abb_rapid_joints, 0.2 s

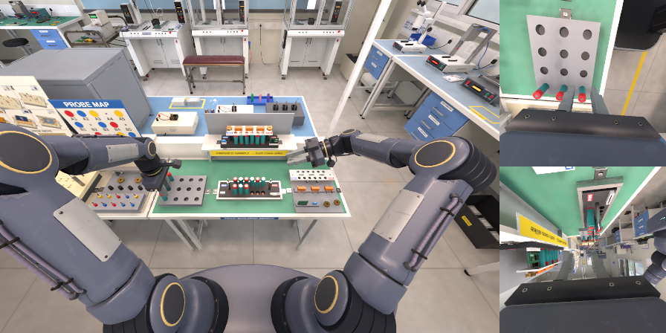R joints 26 44 15 80 35 73 -119, 535 -160 165, 0 91 -42, -100 0 0, 32. L joints 10 24 -5 103 -23 50 90, 438 328 93, 0 0 -100, -100 0 0, 30. Torso joints 537. Base. Head 0 50. Camera 50 0 697, 64 0 -77, 0 -100 0
T_ROB_R: MoveAbsJ [26.2,44.1,15.0,79.8,34.7,73.1,-119.1], vmax, fine, tool0;
T_ROB_R: g_MoveTo 31.8;
T_ROB_L: MoveAbsJ [10.1,24.5,-4.7,102.9,-22.8,50.0,90.0], vmax, fine, tool0;
T_ROB_L: g_MoveTo 29.9;
Set_torso [537.1];
Set_base [0.0,0.0,0.0];
Set_head [0.0,49.9];

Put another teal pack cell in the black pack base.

T_ROB_L: MoveAbsJ [13.6,24.7,-5.4,101.4,-22.2,49.7,85.4], vmax, fine, tool0;
Set_base [0.1,-0.2,0.0];
